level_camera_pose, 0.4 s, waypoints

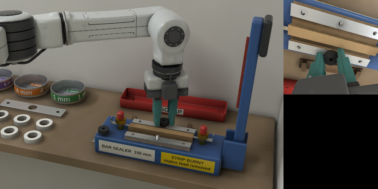R 68 539 874, 0 100 0, -98 0 -17, 25. Camera 618, 1 48 88, 100 -3 0
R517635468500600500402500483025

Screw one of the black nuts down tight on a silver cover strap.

R517635469500600500437500422040
